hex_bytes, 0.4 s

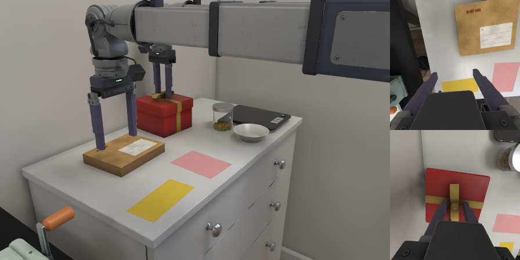R -101 277 1005, 0 100 0, 78 0 -62, 35. L -168 276 647, 0 100 0, 58 0 81, 80. Camera 395, 0 37 93, 100 0 0

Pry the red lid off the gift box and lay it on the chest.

8017F78007F8801800AFE800800800800800800000
